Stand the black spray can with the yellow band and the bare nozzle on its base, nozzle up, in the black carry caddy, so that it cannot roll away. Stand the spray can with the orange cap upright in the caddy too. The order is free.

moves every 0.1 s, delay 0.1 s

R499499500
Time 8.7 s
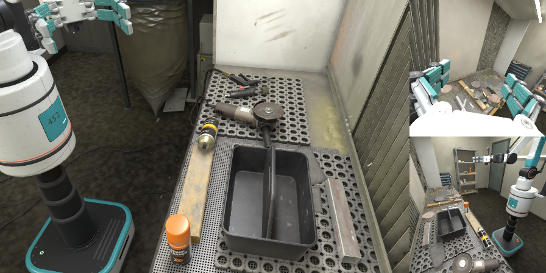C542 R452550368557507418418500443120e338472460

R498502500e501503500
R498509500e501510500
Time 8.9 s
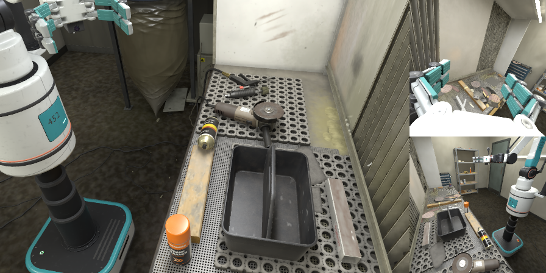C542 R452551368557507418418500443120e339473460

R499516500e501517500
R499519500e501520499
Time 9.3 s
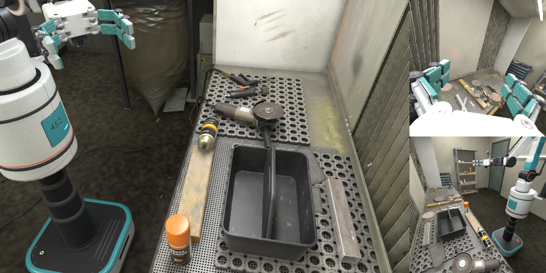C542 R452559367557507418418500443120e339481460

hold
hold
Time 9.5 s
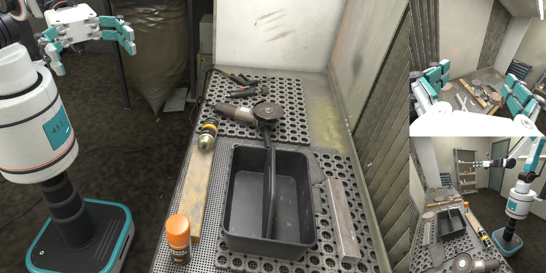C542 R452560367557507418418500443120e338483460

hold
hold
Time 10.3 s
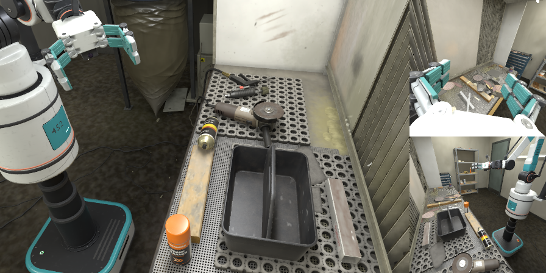C542 R453570366547515413412520456120e347482456

R501523498514510491500
R501523498514510492500
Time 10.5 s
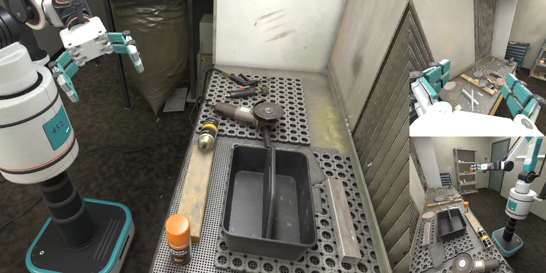C542 R454575366541521411411530466120e352483454

R500523497514510492500
R501523497514509492500
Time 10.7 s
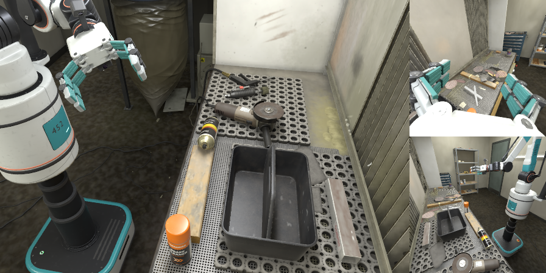C542 R454579365537526411411537473120e357483452

R502523497513509492500
R502523498513510492500
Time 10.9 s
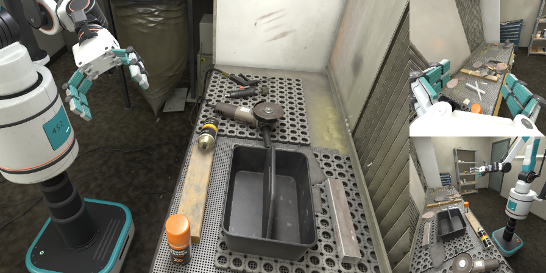C542 R454585364533532411412545484120e361484450

R502523498514510492500
R501523497514509491500
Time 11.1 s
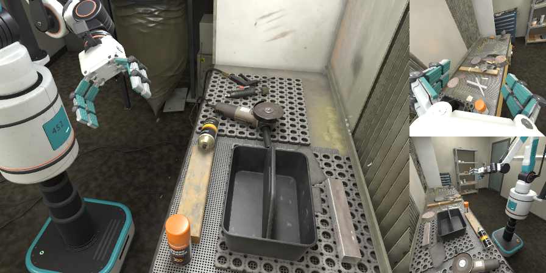C542 R456592364528541413416554498120e364485449

R500522497513509491500
R501522498513510492500
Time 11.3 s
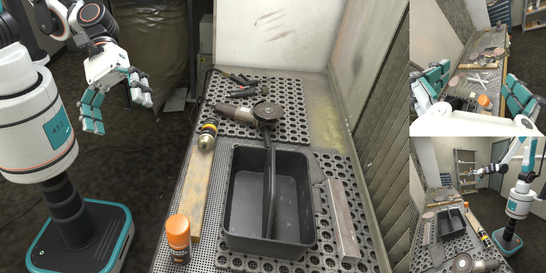C542 R456597363525547415420559509120e367486447

R502523498514510492500
R502523498514509492500
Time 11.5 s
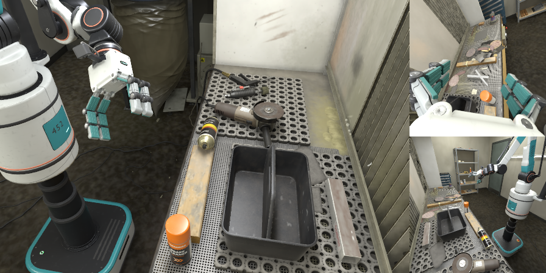C542 R457602363522555419425562522120e371487446

R501523497514509492500
R501522498513509491500
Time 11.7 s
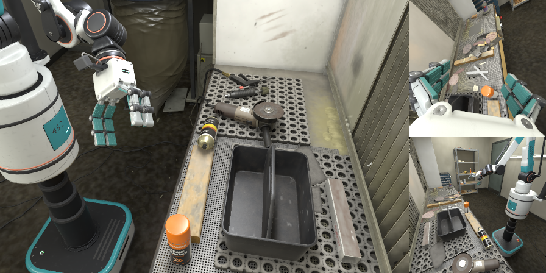C542 R457608362520561423431565533120e373488444

R502522498513509491500
R502523498514510492500
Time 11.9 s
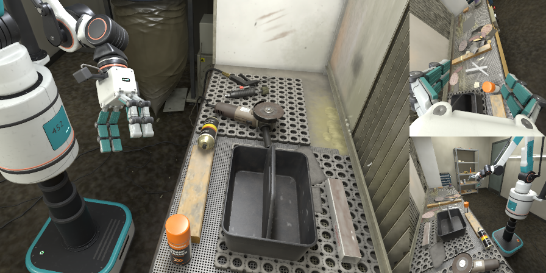C542 R458613361519567428439565545120e376489442

R502523498514510492500
R501522498513509491500
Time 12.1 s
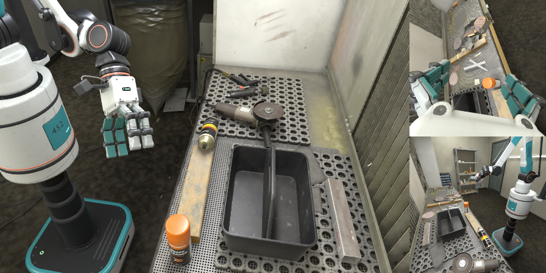C542 R459619361518573434447564556120e378491439

R501522498513509491500
R501522499513509491500
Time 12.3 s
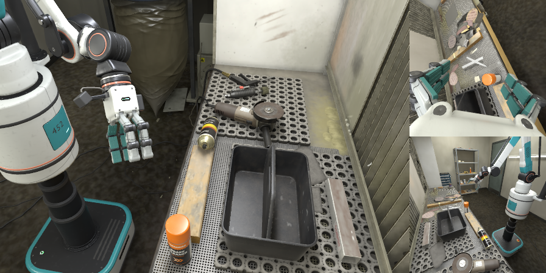C542 R459624360519578440456562565120e381492436

R502523498514509491500
R502522498514509492500
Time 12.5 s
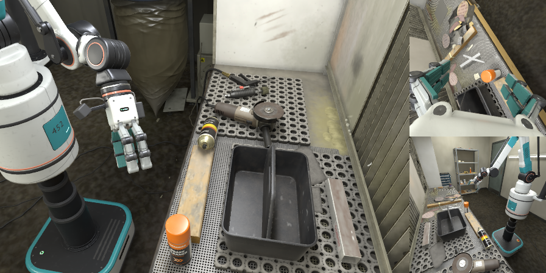C542 R460629360521582447465557574120e383494433

R502522498513510492500
R502522499513510491500
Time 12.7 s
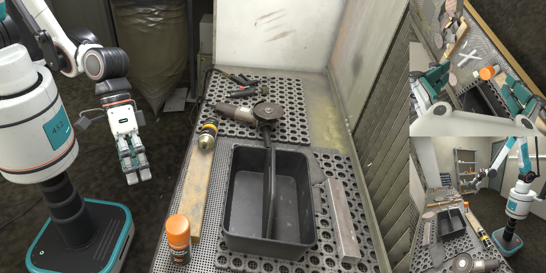C542 R460635359522585453475552582120e385496430

R502522499513509491500
R502522499514509491500
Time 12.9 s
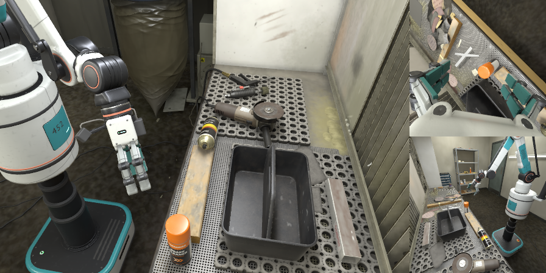C542 R461640359525588460484544588120e387498426

R502522498514509492500
R503521498513509492500
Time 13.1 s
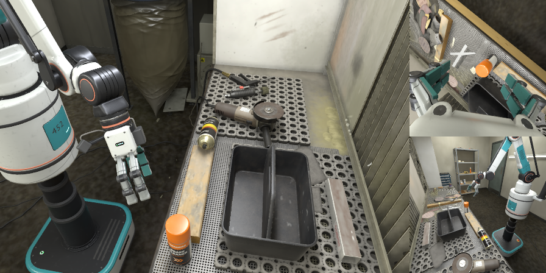C542 R462645358529590468493536593120e389501422

R503520499513509491500
R503518499513509491500
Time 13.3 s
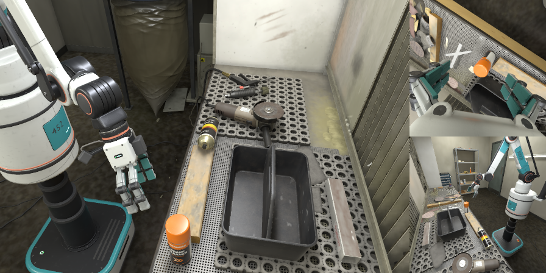C542 R463649358532591473500529596120e391504417

R504518499513509492500
R506521499513509492500
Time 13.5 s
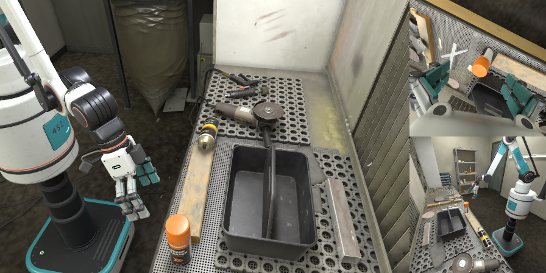C542 R464653358536591479509519598120e393507413

R507523499512509492500
R507519499511508493500
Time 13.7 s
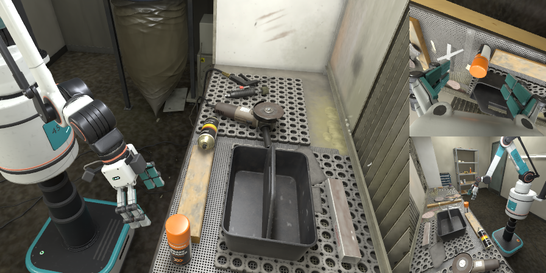C542 R466660357541590486518507598120e395512408

R505513500509506494500
R502506501
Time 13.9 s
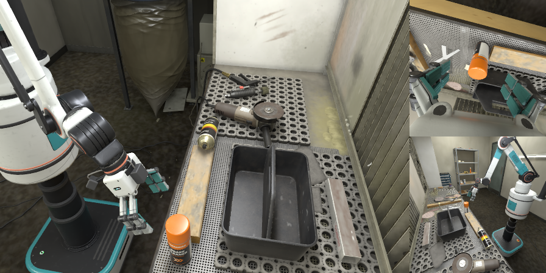C542 R467662357544589489522501598120e397515405

R500500501501501499500
hold
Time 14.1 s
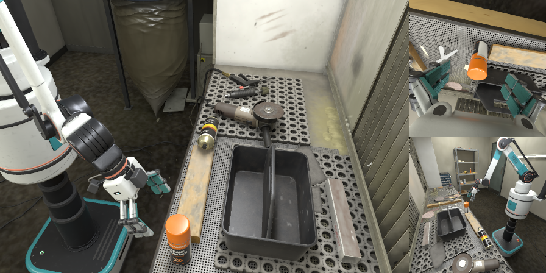C542 R467663357545589490523500597120e397516404

hold
hold
hold
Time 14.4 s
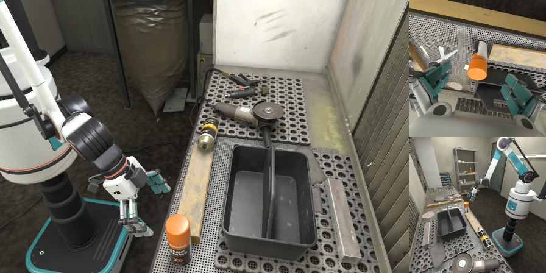C542 R467663357545589490523500597120e397516404

R499498502
R499497502
hold
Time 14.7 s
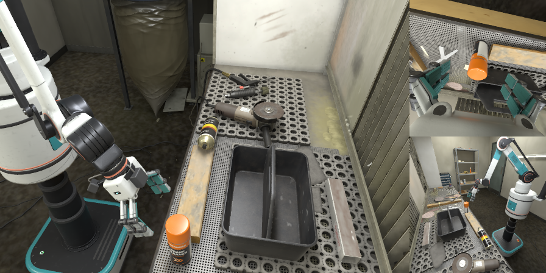C542 R467663357545589490523500597120e397516405

hold
hold
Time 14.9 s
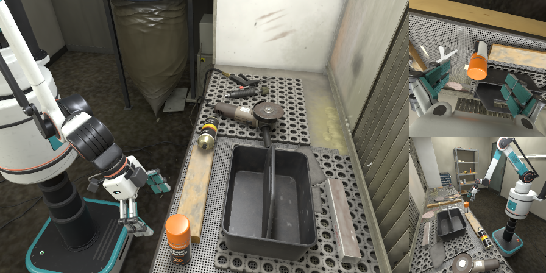C542 R467662357545589490523500597120e397516405

R504507501
R510516500
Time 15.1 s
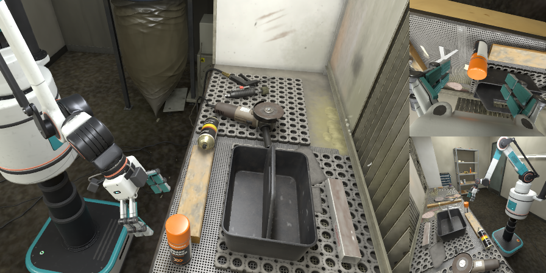C542 R468664357545589490523500597120e398517404

R516525499500499500500
R518530498
